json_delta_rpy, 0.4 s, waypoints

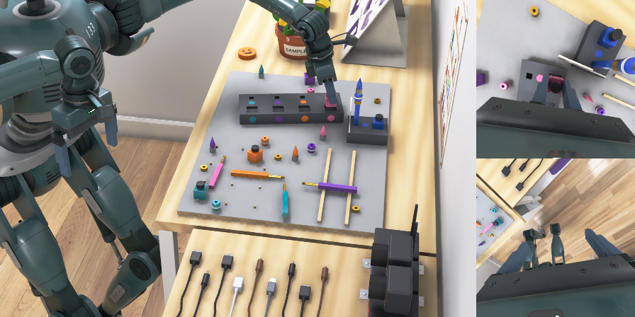R 368 -195 1089, 0 0 -100, 0 -100 0, 110. L 460 548 882, 22 17 -96, 62 -79 0, 27. Base. Camera 1330 -985 1967, -49 64 -59, 80 60 -1

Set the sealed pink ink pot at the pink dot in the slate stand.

{"left": {"position": {"x": -0.7, "y": 1.2, "z": -7.5}, "grip": 0.00}, "base": {"forward": -0.3, "left": 0.1, "turn_left": 0.0}}
